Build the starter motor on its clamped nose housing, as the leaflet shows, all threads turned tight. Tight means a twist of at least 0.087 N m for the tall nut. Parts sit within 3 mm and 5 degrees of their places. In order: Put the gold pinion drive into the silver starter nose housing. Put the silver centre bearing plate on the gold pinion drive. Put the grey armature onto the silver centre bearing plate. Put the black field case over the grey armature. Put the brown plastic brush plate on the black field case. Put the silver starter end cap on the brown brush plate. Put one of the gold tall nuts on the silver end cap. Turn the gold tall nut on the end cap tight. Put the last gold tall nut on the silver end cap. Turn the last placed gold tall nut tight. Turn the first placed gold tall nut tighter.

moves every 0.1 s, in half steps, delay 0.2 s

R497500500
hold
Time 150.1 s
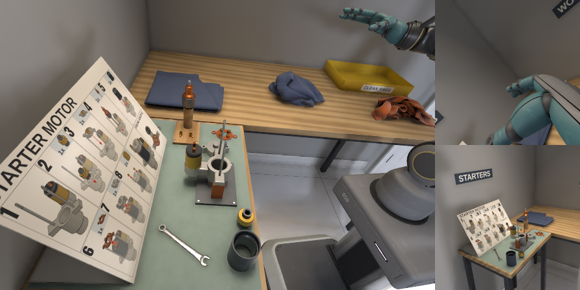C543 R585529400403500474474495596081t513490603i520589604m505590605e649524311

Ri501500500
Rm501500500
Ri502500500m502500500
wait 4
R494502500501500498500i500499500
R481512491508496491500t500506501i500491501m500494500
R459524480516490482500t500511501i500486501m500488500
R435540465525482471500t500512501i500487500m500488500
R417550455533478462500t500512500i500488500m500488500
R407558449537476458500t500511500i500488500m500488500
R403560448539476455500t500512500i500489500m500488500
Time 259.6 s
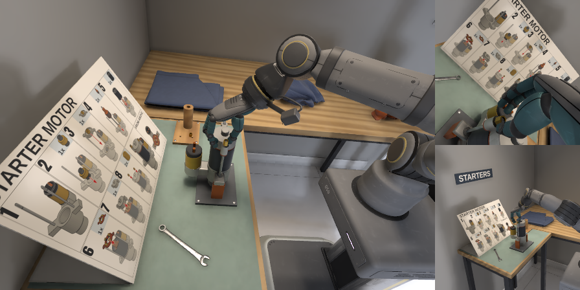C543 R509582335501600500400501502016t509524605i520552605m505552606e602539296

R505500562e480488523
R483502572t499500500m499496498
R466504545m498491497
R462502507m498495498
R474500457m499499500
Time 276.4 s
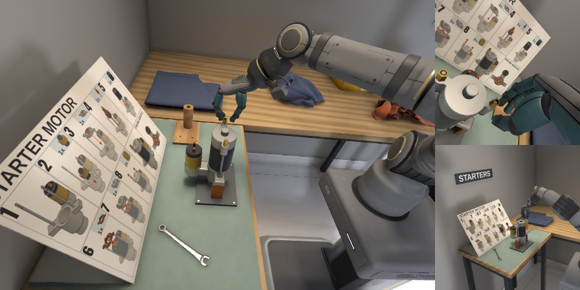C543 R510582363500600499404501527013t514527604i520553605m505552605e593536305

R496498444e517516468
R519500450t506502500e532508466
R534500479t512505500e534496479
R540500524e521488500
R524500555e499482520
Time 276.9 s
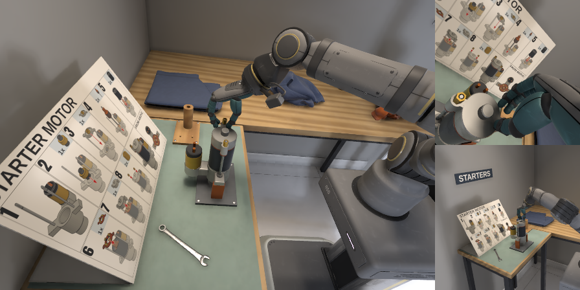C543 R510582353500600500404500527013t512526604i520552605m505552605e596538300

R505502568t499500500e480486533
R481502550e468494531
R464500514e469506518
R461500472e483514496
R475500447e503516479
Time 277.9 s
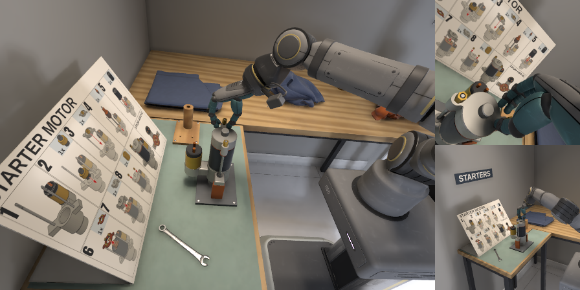C543 R510582354500600500404500527013t512526604i520552605m505552605e597538300

R501502567t499500500e476486534
R476502543m499493498e467498529
R461500506e470508514
R463500466m501500500e487516491
R479500445m500501500e507516474
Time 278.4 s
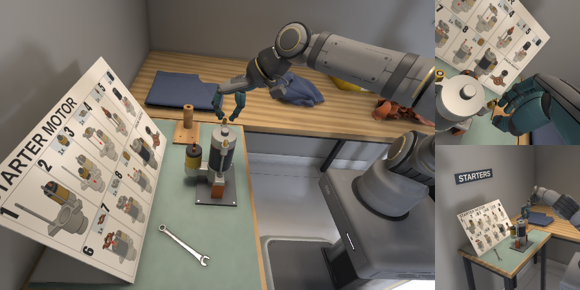C543 R510582363500600499404500527013t514527604i520553605m505552605e594535305

R507500446
R527500460
R537500497t511505500
R537500540t504502500
R514500560t501501500
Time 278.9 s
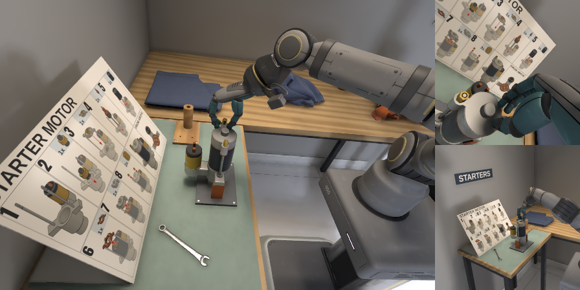C543 R510582353500600500404500527014t512526604i520552605m505553605e596538301

R496502563t499500500m499494499
R485502524t498500500m499495499e478504513
R483500480m500498500e492512491
R488500468e502512483
R494498482m500501500
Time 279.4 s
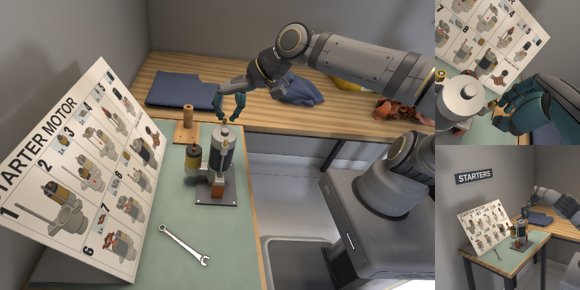C543 R511582362500600500404500528013t513527604i520552605m505552605e595535305

hold
hold
R494500479
R492500464
R508500475
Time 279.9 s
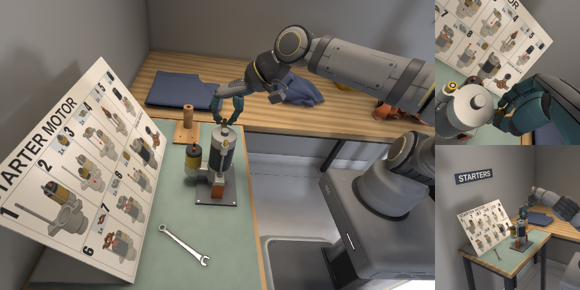C543 R510582357500600500404500528013t513527604i520552605m505553605e595537303

R526500507
R530500542
R516500561m500498500e488486526
R493502557m499493498e470494529
R472502539m500495499e464504524
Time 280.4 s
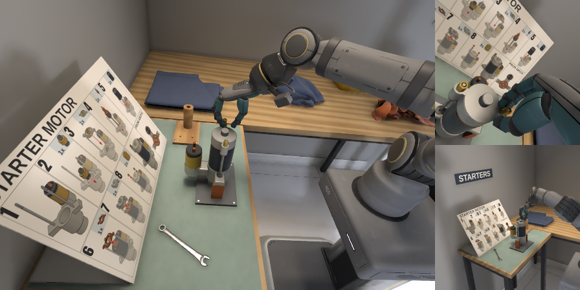C543 R512581358500600499404500527017t512527604i521556606m506556606e597535303

R461500496m500499500
R465500462
R486498443
R509498444
R527500468t510504500
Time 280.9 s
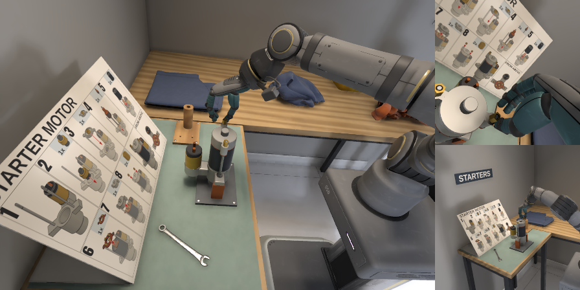C543 R507582359501600500404501528015t506524604i520552605m505552605e592536305

R539502504t508504500
R533500544t503501500e508486509
R517500563e488488524
R492502562t499500500m498493498
R472500539m499495498
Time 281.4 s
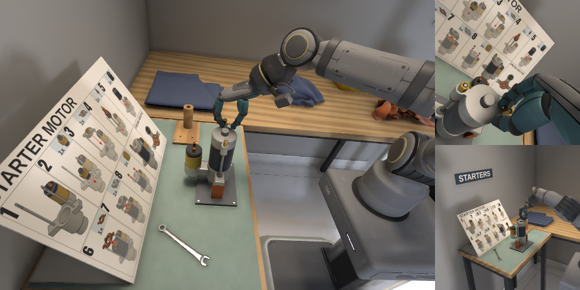C543 R512581357500600500404500527016t514527604i520553605m507559607e598535302

R461498496m500499499
R463500460t499500500
R486500443
R509500444
R530500465t511502501
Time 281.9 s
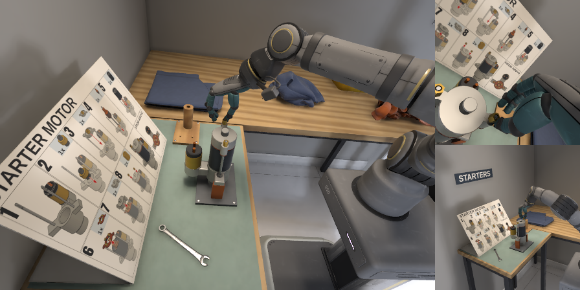C543 R507582360501600500404501528014t506525604i520552605m505552605e593536306

R540500503t510505500e529494488
R533500544e508488509
R516500561t501501500m500499500e486486525
R493502560t498500500m498493499e471490533
R473500537t498499500m499495499e467500527
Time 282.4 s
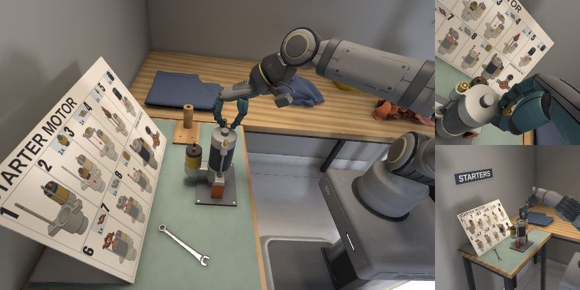C543 R512581357500600500404500527016t515527605i520553605m507559607e598535302

R460500494t498499500m500499500e474512509
R463500460e489516488
R486500446e511514472
R509500444
R529500467t510505500
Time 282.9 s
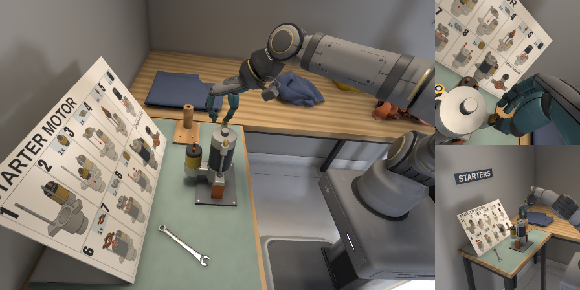C543 R507582358501600500404501528017t504522604i520552605m505552605e593536304

R539500504
R534500543t505502500
R516500561t502501500
R493502563t499500500m498494498
R472502539t498499500m499494498e464504524
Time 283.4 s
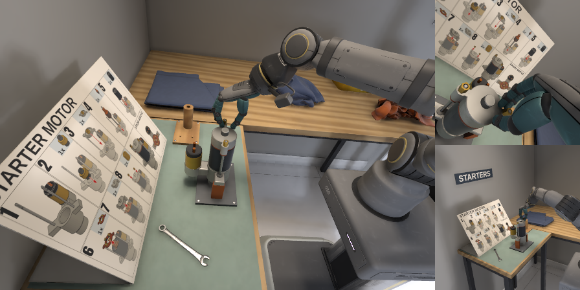C543 R512581358500600500404500527016t515527605i521556606m506557607e598534304

R461500493m500499499e470516504
R463500460
R487500444
R506498444m500500501
R513490464t511502501
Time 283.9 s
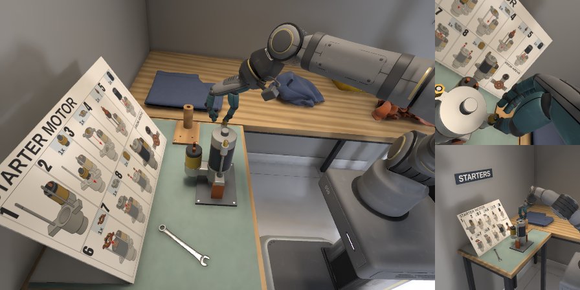C543 R507582359501600500404501528015t504525604i520552605m506552605e594536305

R510480495t510505500
R509476526t502502500
R510476535
R508484525t499500500
R502492513
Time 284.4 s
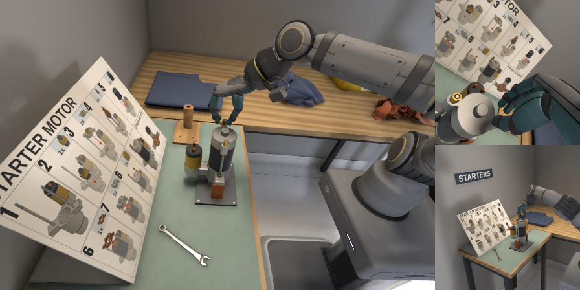C543 R509578356500600500404500528013t514527605i520552605m506552606e597535303

hold
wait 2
Rt499498500i500502501m500500499
Rt499491501i500511502m499493494
Rt499478502i498524502m499484480
Rt500469500i495530499m499486468
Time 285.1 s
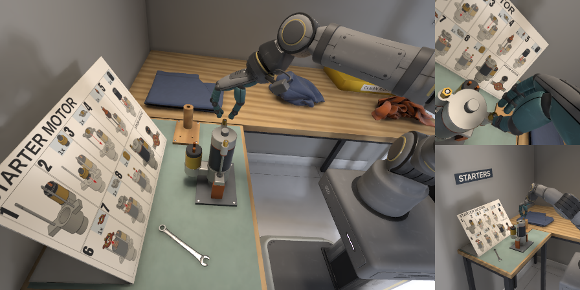C543 R510577358500600500404500528016t513524605i520556606m505550604e596534305

Rt501472497i496525496m501492469
Ri495514496m501500479
Rm501501489
Rt500497499
Rm500500498
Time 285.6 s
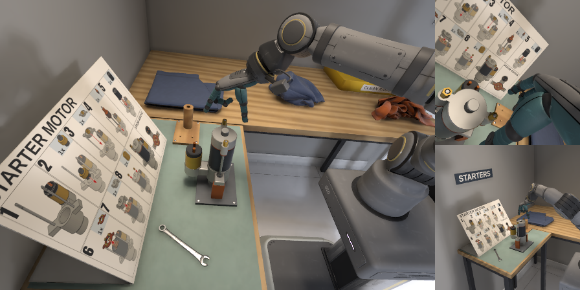C543 R510577358500600500404500528060t513491604i514589604m505537564e596534305

hold
R499500502500494500500t500508500i500495501
R499502502500482500500t500512497i500490499
R499502502500466500500t500515491i500487493e501478530
R499504502500452500500t500513487i500486486
R497504503500444500500t500511490i500489489
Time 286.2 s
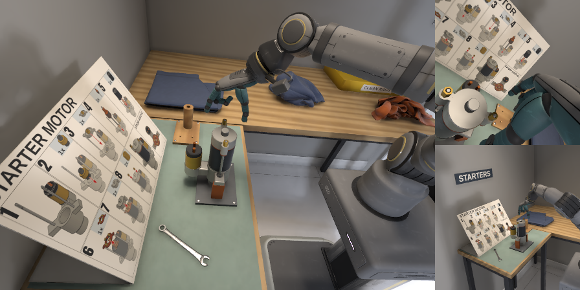C543 R510577358500600500402500521046t513500602i513580604m505537562e597532308

R497504503499442502500t500510494i500490494
R499502504499450502500t501510498i501490499
R500500503499462502500t501511500i501489500
R500500500500476500500t500501499i500499499
R500500500500488500500t499496500i500498500
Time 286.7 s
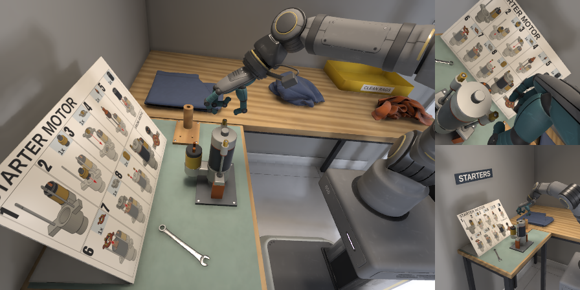C543 R509578359500600500402500480019t514517591i514561592m505537562e596526320

Rt500498500i501497500
R499500502t500501500
Rt500504500i500497500
Rt501505500
Rt501503500
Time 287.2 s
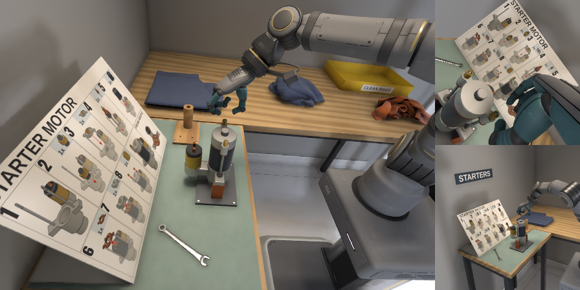C543 R510578358500600500404500472016t514518591i515556592m505537562e596526321

Rt500502499i500497499m500500499
Rt500501500i500500499m499500500
Rt500501499i500499499m499500500
R502508501t500501500i500501500m500500501
R502524501i500501501
R500536500
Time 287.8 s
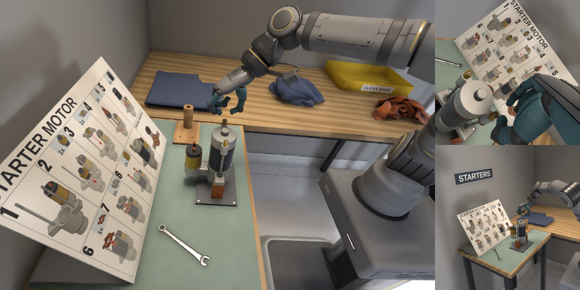C543 R509578358500600500404500472010t514523590i515554591m505537562e595526321

R500536500
R500526500t500505500i500495500
R500514500
Ri500495500
Ri500495500
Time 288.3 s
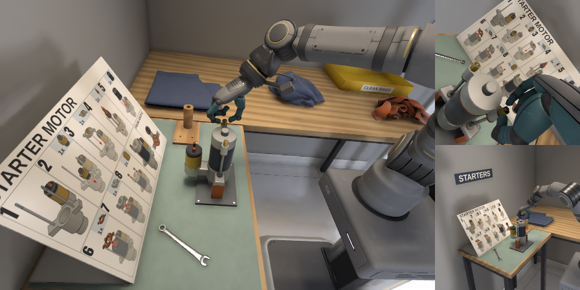C543 R510585358500600500404500472007t514526590i515553592m505537563e595526321

Ri501495500
R500500500500500497500t500497500i500499499
R502500501t501501498i501496497m500500499
Rm500500498
R500500503500510500500t501504499i501494498m500500498
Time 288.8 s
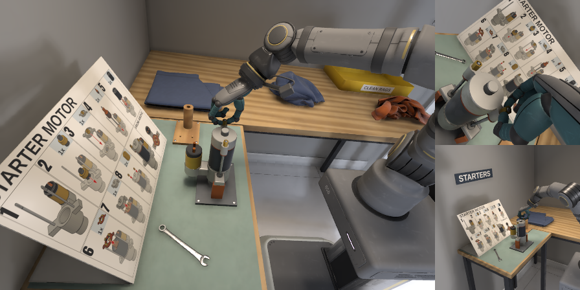C543 R510585358500600500404500472003t514527590i515549592m505537563e595526321

R500498503500526500500t500504499i501494498m500500498e508506472
R502498501502540501500t500504499m500500498
R502498501502548501500t500505498i501493496m500500498
R502500501500550500500t501506498i502492496
R502500504500550500500t501507497m500500499
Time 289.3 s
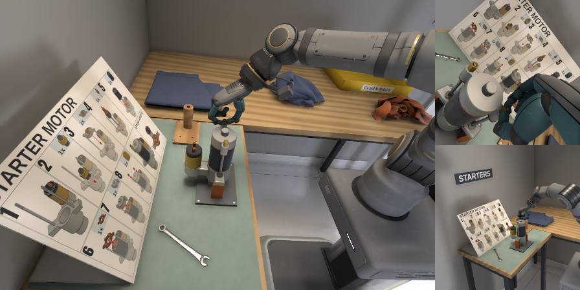C543 R510585358501600500401501489001t514529590i516548592m505537560e596528315

R502500501500540500500i501491495m500500499
R502500501t502508496i500490494
R502500501500508500500i501489494m500500499
hold
Rt502509496i502488493m500500499
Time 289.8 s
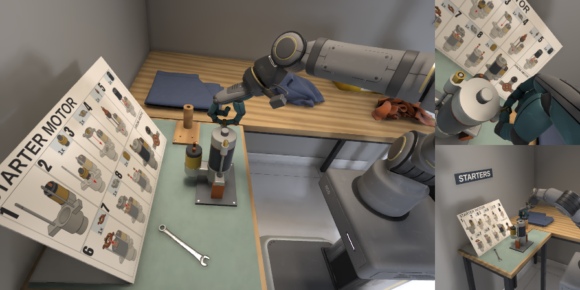C543 R510585358500600500402500518001t514529590i515548592m505537558e596532307

hold
R502500501500512500500t502511495i502487492
R502500501500532500500e493534462
R502500501500552500500t502512494i501487491m500500499
R502500501500560500500
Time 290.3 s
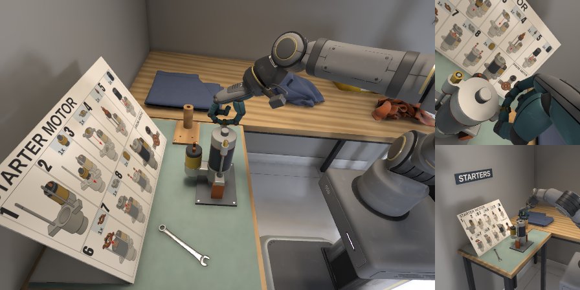C543 R510585358500600500403500523000t515529590i517547592m505537557e596534305

R503500503500562500500t503513493i503485490
R503500503500562500500
R503500503501562498500t504514492i504484489m500501499
R503500503501562498500
R503500503500552500500t504515491i504483488e473554485
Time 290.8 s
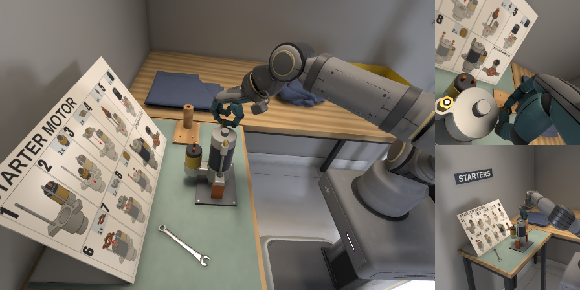C543 R510585358500600500420500560000t514529590i515548592m505537556e593545296

hold
R503500503498512499500t504516490i504483487m500500499
hold
Rt505517489i504482486
hold
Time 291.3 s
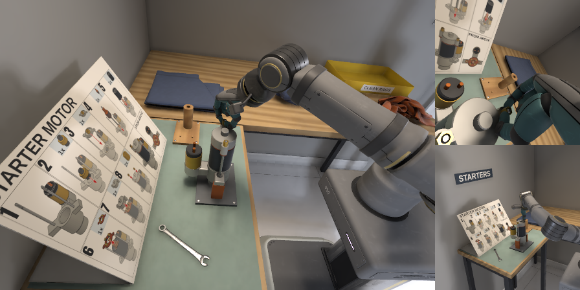C543 R510585358500600500444500583001t513529590i516548592m505538555e588555293

R503500503500508500500t505518489i504481485m500500499
R503500503500524500500t505519488
R503500503500528500500i505480484e489512501
hold
R503500503498508499500
